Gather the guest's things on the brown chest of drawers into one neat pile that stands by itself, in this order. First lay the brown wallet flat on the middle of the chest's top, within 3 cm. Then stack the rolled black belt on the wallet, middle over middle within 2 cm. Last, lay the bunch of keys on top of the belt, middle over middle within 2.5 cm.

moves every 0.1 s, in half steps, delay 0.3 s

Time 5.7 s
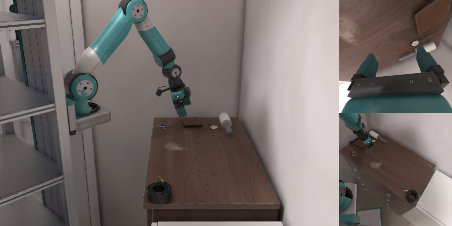C520 R516642644527594521533470589094e464529613

R521524574560560560500
R521524576560558566500
R518520567552546561500
R513518551541532549500
R508512531526518532500
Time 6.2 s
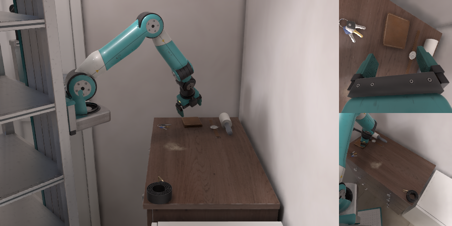C520 R522647664508578562589467530094e481546610

R501508512
R500504502
R498504500500500500500
hold
R497510512
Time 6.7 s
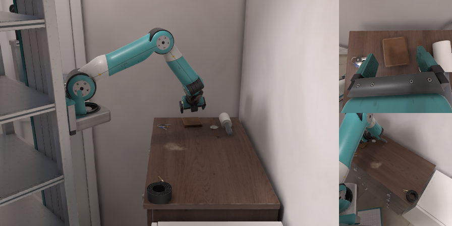C520 R524649671502565576598486510094e488557609

R494522532
R491538546
R491550552500498500500
R493552540
R499544518
